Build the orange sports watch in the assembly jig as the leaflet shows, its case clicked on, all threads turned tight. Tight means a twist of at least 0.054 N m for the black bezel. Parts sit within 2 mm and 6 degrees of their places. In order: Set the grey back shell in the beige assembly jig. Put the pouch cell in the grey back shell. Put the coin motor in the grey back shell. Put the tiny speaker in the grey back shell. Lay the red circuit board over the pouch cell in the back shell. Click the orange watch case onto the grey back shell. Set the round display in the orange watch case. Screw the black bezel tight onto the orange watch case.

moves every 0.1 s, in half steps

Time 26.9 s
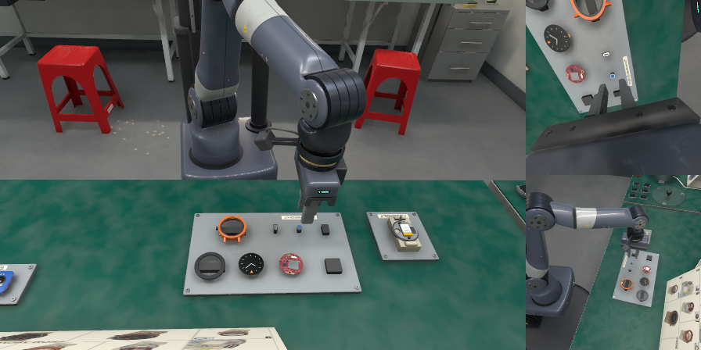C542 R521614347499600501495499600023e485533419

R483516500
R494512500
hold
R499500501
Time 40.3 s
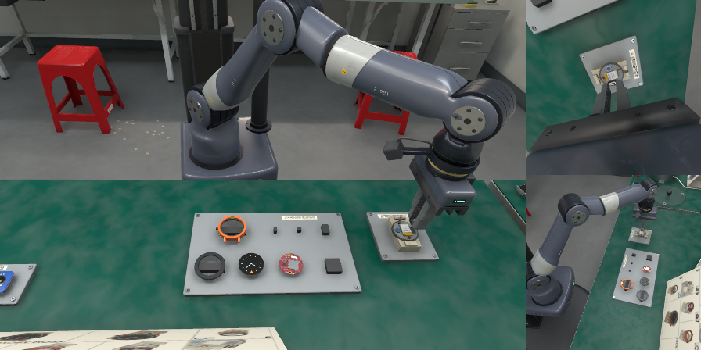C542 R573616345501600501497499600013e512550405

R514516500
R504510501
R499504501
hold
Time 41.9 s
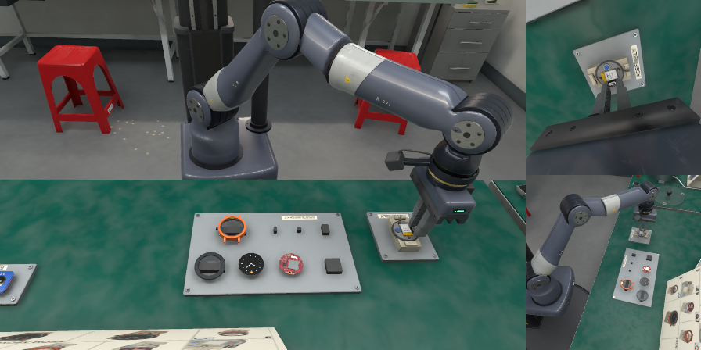C542 R574621345501600501496499600013e514552404

hold
R499500501
R499500501
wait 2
R499500501500500500510
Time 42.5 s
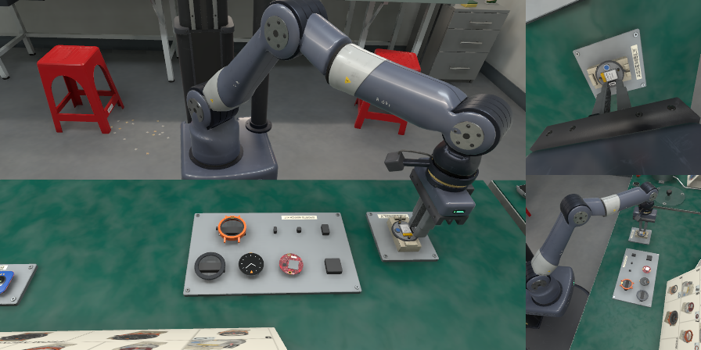C542 R574621345501600501496499600013e514552404

hold
R499498501
hold
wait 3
R497490500
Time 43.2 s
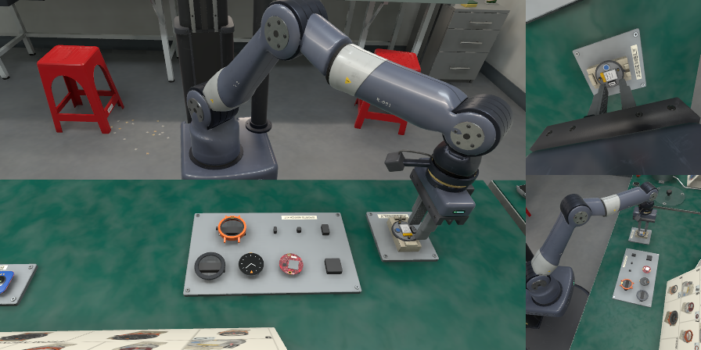C542 R574621345501600501496499600023e514552404

R494480500500498500500
R484470498499496501500
R475466497500490503532
R465474492500482508500
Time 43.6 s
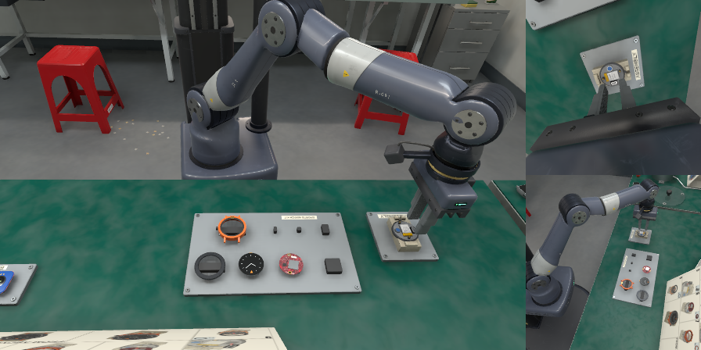C542 R572616345500600500492499600028e513551405

R458484491500476511500
R455490491498472513500
R452490491497468514500
R454494489495466515500
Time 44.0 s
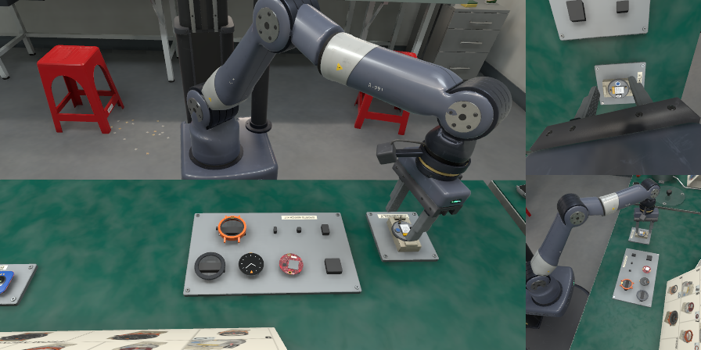C542 R562613342490600498472499596055e510549405

R454496489493466515500
R452496488493466515500
R452496488493464515500
R454498486491466514500
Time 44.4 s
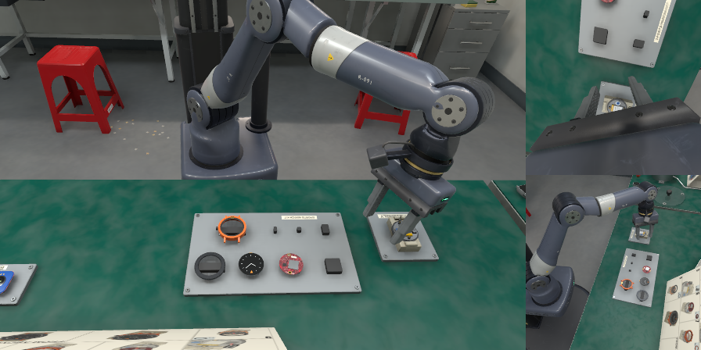C542 R553613339481598489448499585055e507546408

R455498488490466513500
R456496486490466513500
R456496486488466511500
R454498486488466511500
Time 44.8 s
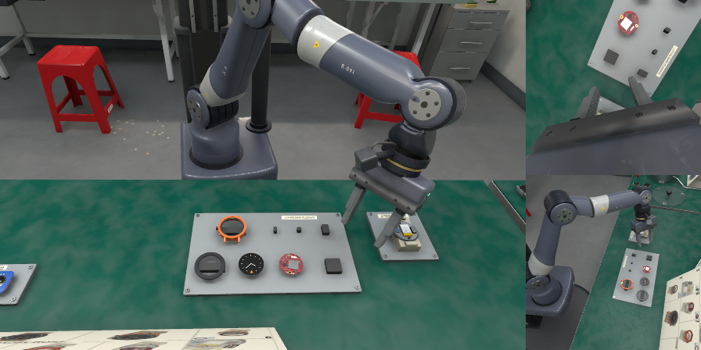C542 R543613336476594476428499569055e502541412

R456496486487466510500
R458496485487466510500
R459496486487466507500
R458496488487466507500
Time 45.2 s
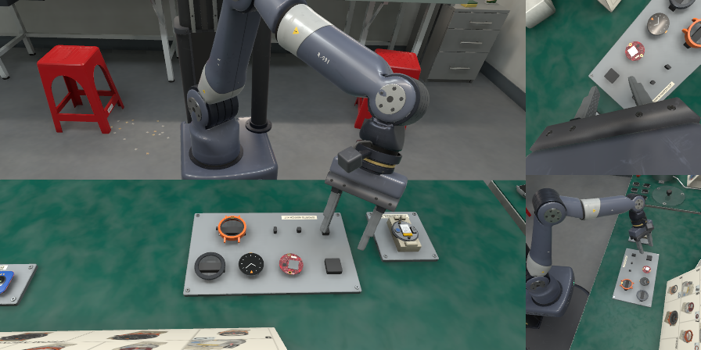C542 R535613333478590462413499548055e495536418

R456496486484466507500
R459498486483466505500
R462498487484466504500
R463498488486468503500
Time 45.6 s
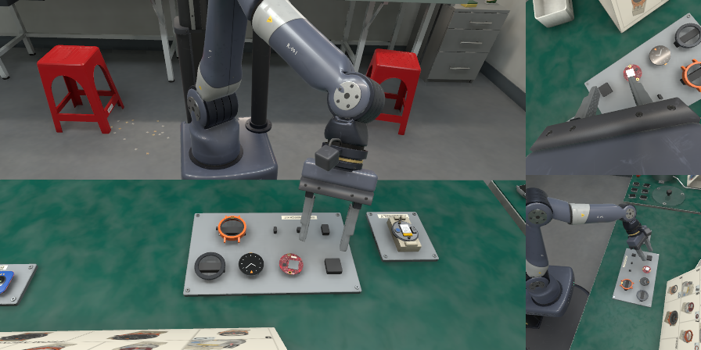C542 R526612330486584447403500524055e487532424

R465500489486472503500
R468502489489476503500
R468504489490478501500
R468510492492484500500
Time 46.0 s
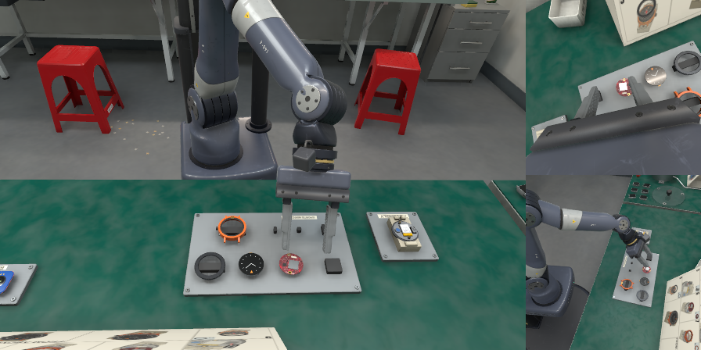C542 R519613327496578438400499505055e481530429

R472514494496490499500
R482516495
R493514498
hold
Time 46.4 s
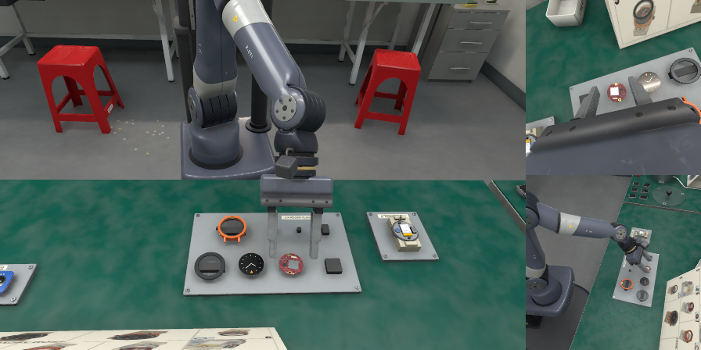C542 R515616326500577436400500501055e480530429

R499502501
hold
hold
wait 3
R500506500
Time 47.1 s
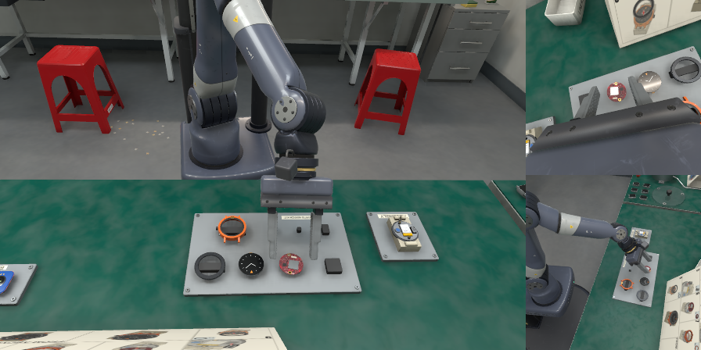C542 R515617326500577436400500501055e480530429

R500514500
R499522501499500501500
R499524501
R500520500
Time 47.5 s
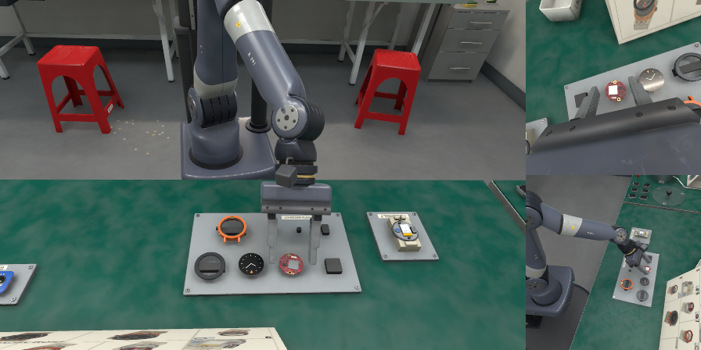C542 R515621326499577436400499501055e481530427

R499512499
hold
R499500501
R499498501500500500480
